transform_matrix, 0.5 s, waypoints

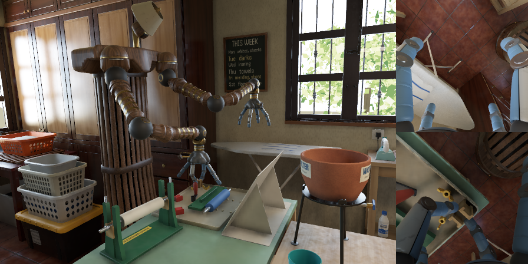R 492 -62 40, -1 -11 -99, 4 99 -11, 24, tips 0 -23 177, 140 0 163, 0 20 176, -140 0 163. L 607 566 298, 0 0 -100, 4 -100 0, 195, tips 0 110 179, 110 0 179, 0 -110 179, -110 0 179. Base. Camera 1314 -1426 596, -50 85 -17, 86 51 -4
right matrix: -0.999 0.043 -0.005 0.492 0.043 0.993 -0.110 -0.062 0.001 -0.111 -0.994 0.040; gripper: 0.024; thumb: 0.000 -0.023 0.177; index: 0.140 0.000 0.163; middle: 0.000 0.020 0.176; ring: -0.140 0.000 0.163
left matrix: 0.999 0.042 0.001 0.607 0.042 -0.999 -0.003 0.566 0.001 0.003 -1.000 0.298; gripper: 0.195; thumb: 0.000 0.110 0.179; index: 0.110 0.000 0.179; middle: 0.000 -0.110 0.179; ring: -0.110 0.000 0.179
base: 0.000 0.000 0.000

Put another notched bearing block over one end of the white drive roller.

right matrix: -0.999 0.043 -0.005 0.494 0.043 0.993 -0.110 -0.066 0.001 -0.110 -0.994 0.065; gripper: 0.008; thumb: 0.000 -0.013 0.171; index: 0.125 0.000 0.173; middle: 0.000 0.005 0.167; ring: -0.127 0.000 0.172
left matrix: 0.999 0.042 0.001 0.607 0.042 -0.999 -0.002 0.566 0.001 0.002 -1.000 0.298
